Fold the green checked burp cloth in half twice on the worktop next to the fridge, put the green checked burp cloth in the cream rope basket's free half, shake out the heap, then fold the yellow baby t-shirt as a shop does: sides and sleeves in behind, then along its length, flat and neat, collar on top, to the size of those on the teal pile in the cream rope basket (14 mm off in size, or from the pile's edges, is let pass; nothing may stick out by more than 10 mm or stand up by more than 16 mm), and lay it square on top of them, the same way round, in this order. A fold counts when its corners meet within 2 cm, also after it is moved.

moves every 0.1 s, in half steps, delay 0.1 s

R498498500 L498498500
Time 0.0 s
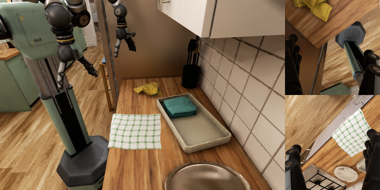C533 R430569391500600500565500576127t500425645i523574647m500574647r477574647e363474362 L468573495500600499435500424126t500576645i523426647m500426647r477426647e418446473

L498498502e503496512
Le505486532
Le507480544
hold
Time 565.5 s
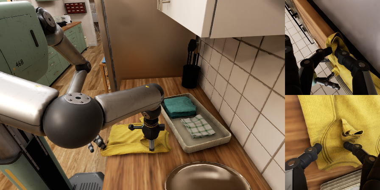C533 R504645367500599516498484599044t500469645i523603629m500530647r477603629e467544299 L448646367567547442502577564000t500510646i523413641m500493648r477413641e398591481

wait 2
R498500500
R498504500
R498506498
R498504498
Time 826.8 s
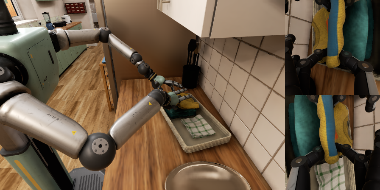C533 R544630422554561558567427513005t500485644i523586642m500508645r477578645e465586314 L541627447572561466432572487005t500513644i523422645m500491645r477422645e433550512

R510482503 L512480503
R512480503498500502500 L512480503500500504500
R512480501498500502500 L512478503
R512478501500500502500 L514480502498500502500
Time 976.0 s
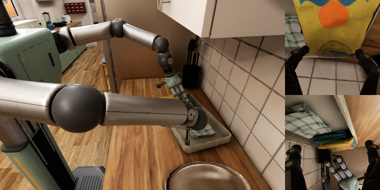C533 R545626382508571570401500512127t500425645i523602629m500574647r477603629e466543308 L547620436536593507480500598094t500556645i523398629m500445647r477401632e465534474

L492522501
L492522501r500496496
L494524499
L494524499
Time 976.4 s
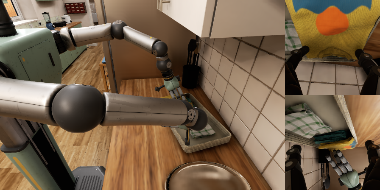C533 R545626382508571570401500512127t500425645i523602629m500574647r477603629e466543308 L546625436537593507480500598094t500556645i523398629m500445647r477402633e465537475

L496522498r500496496
L496520500
L496516500
L496510500
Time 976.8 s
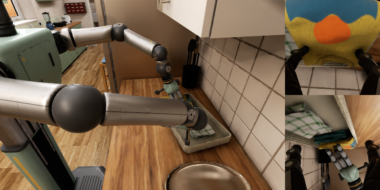C533 R545626382508571570401500512127t500425645i523602629m500574647r477603629e466543308 L546631436537593507480500598094t500556645i523398629m500445647r477402633e465540475

L496504498m500501500r500496496
hold
L494500499
L492500499t500500499r500494494
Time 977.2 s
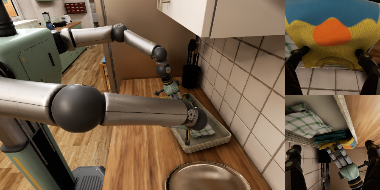C533 R545626382509571570401500512127t500425645i523602629m500574647r477603629e466543308 L546631435537593507480500598093t500556645i523398629m500445646r477402633e465540475

L490500499
L490500497
L490500497r500496496
L490500499
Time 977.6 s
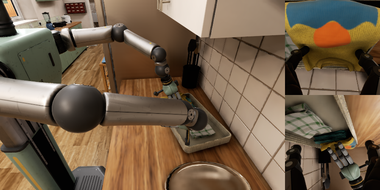C533 R545626382508571570401500512127t500425645i523602629m500574647r477603629e466543308 L544632435537593507480500598093t500556644i523398629m500446646r477401632e465540475

L490500499
L490498499
L490498499
L490500499t500499501r500496496
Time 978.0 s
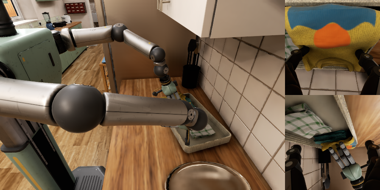C533 R545626382508571570401500512127t500425645i523602629m500574647r477603629e466543308 L543632435537593507480500598093t500556644i523398629m500446646r477402633e465540476

L490500497
L490500497
L490498499
L492498499r500496496
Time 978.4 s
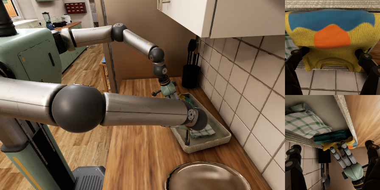C533 R545626382508571570401500512127t500425645i523602629m500574647r477603629e466543308 L541632434537593507480500598093t500556645i523398629m500446646r477402633e464540477

L494500499
hold
hold
L496494500t500501500m500499501r500496496
L496488500t500505500m500495501
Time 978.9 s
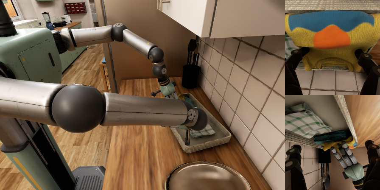C533 R545626382508571570401500512127t500425645i523602629m500574647r477603629e466543308 L541632434537593507480500598093t500556645i523398629m500446646r477402633e464540477

L498480498t500507500m500494501
L498474498m500494500
L498466500t500503499m500498499r500496496e501482494
L500462502t500498499r500495496e501476492
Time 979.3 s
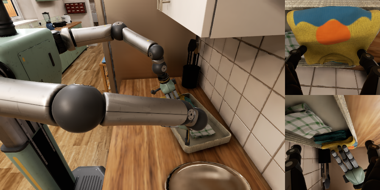C533 R545626382508571570401500512127t500425645i523602629m500574647r477603629e466543308 L541627434537593507481500598104t500561645i523398629m500439647r477402633e464538478

L500460502t500497500m500503500
L500460500t500497500m500501500
L502460500i500502502r500498498
L502460502i500499500m500502500r500498498
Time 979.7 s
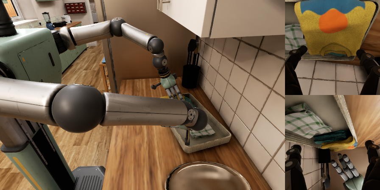C533 R545626382508571570401500512127t500425645i523602629m500574647r477603629e466543308 L541619434537593507481500598100t500559645i523398629m500441647r477399631e463533478

L502466500t500501500i500501501m500501500r500499499
L500472500t500501500m500501500r500499499
L500480500i500500499r500498498
L500486502t500499500i500499499m500502500
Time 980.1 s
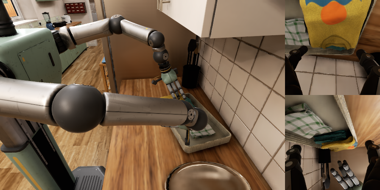C533 R545626382508571570401500512127t500425645i523602629m500574647r477603629e466543308 L542613434537593507481500598100t500559645i523400632m500442647r477400632e463530478

Li500497497m500501500r500497497
L498496500i500497497m500501500r500497498
Li500496496r500496496
Lr500497497
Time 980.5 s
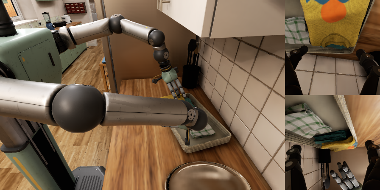C533 R545626382508571570401500512127t500425645i523602629m500574647r477603629e466543308 L542611434537593507480500598098t500558645i523401632m500443647r477400631e463529478

L498498500t500503500m500498500
L504498502t500506500m500494500
L513498505t500510500m500491500
L525500505502500502500m500489500
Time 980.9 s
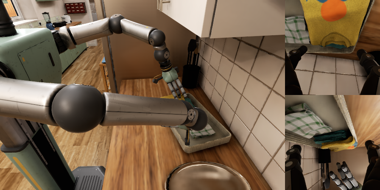C533 R545626382508571570401500512127t500425645i523602629m500574647r477603629e466543308 L543611435537593507480500598104t500561645i523401632m500439647r477397629e463529477

L535502508t500511501m500489500
L545506511502500500500t500506501m500492500
L552510513502498500500t500505500
L552516513504498502500t500504499
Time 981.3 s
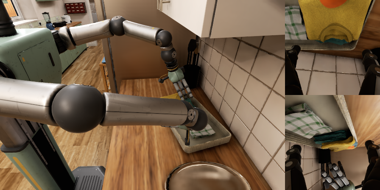C533 R545626382509571570401500512127t500425645i523602629m500574647r477603629e466543308 L552613437536593509480499598126t500572646i523401632m500426647r477397629e465531471

L547518511
L539522510502500500500
L531524509502500500500
L519526506504498500500
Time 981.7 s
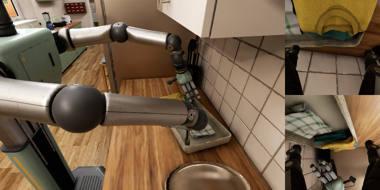C533 R545626382508571570401500512127t500425645i523602629m500574647r477603629e466543308 L563618439534593511480496598126t500576645i523401632m500426647r477397629e468536457

L510526503504498500500
L502530502
L496532500504500500500
L492530503e496534466
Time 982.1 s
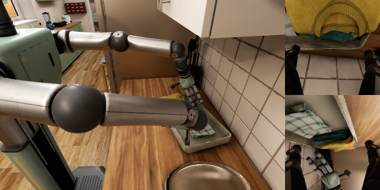C533 R545626381508571570401500512127t500425645i523602629m500574647r477603629e466543308 L566624440533593513479494598126t500576645i523401632m500426647r477397629e469545444

L490526499
L488520503502498500500
L488514503
hold
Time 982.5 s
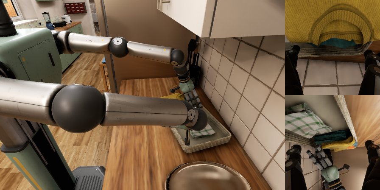C533 R545626382508571570401500512127t500425645i523602629m500574647r477603629e466543308 L566630439533593515478492597126t500576645i523401632m500426647r477397629e468550438

hold
hold
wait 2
L488498501t500498501i500496497m500502500
L486498502i500497497r500501501
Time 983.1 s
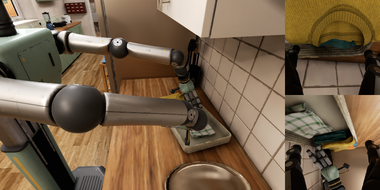C533 R545626382508571570401500512127t500425645i523602629m500574647r477603629e466543308 L566630440533593515478492597126t500576645i523401632m500426647r477397629e468551437

L484500504498502498500t500498500i500497497r500500501
L484498502t500495500m500503500
L482496504498502498500t500496500m500502500
L480498500498502498500t500500501i500501501r500501501
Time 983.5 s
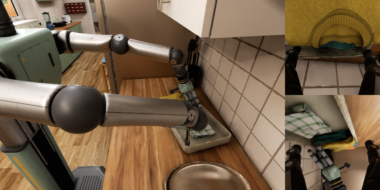C533 R545626381508571570401500512127t500425645i523602629m500574647r477603629e466543308 L565630439534593514479493597126t500573645i523398630m500429647r477397629e469548445

L480498502498502498500t500500499i500499500r500499499
L482498500498502498500t500496500m500503500
L484498500498502498500t500496499m500504499
L484498500496502498500t500496500
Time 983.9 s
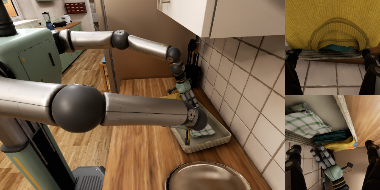C533 R545626382508571570401500512127t500425645i523602629m500574647r477603629e466543308 L562630439536593513480494598122t500571645i523397629m500431647r477399630e469545455

L484498500t500497500m500504500
L484500500498504500500t500497500m500503500
L486500500m500501500
L488498501t500501500i500499499m500502501r500499499
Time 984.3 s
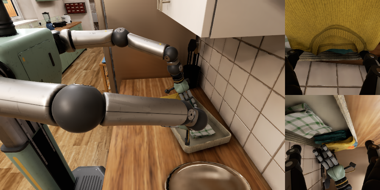C533 R545626382508571570401500512127t500425645i523602629m500574647r477603629e466543308 L560631439536593510482496598113t500566645i523399631m500436647r477399631e468543461

L492498499t500501500i500500499m500502500r500500499
hold
L494500501i500500499m500502500r500500499
Lt500499500m500502500
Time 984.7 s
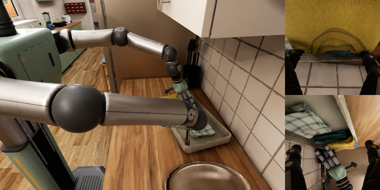C533 R545626382508571570401500512127t500425645i523602629m500574647r477603629e466543308 L559631439537593510483497598111t500567645i523401633m500438647r477401633e468543463

hold
Lt500499500i500496497r500496497
Lt500499500
Lm500501500
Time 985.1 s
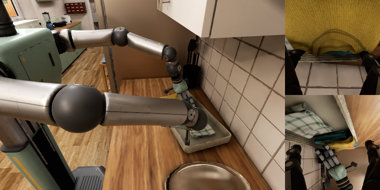C533 R545626382508571570401500512127t500425645i523602629m500574647r477603629e466543308 L559631439536593510483497598108t500566645i523403634m500440647r477403634e468543463

hold
L494498501t500499500
Lm500501500
hold
hold
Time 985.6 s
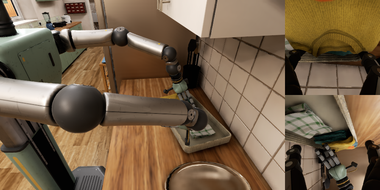C533 R545626382508571570401500512127t500425645i523602629m500574647r477603629e466543308 L558631439536593510483497598105t500564646i523400632m500441647r477400632e468543463

Lm500501500
hold
Li500498498r500498498
Lt500499499m500501500
L496500502498500498500
L496502502
L498504502t500499500m500501500
L500504500498500498500
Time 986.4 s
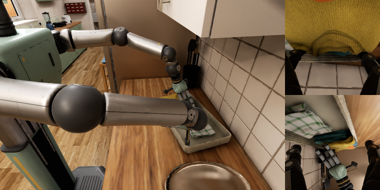C533 R545626382508571570401500512127t500425645i523602629m500574647r477603629e466543308 L559631439537592509482498598104t500563645i523401632m500442647r477401632e468543465

L498504500
L496504500498500498500m500501500
L498504500498500498500t500499500
Lm500501500
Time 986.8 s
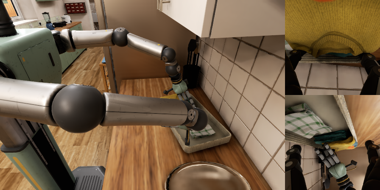C533 R545626382508571570401500512127t500425645i523602629m500574647r477603629e466543308 L559632439538592507482500598102t500563645i523401632m500443647r477401632e467544465

Lm500501500
Lt500499500m500502500
hold
Lt500498500
L496500502
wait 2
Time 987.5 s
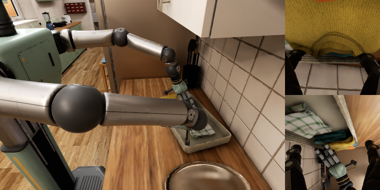C533 R545626382508571570401500512127t500425645i523602629m500574647r477603629e466543308 L559633439538592507483500598100t500561645i523401632m500443646r477401632e467544466

hold
L498500502
L500500502
L500500502
L502500502t500499500
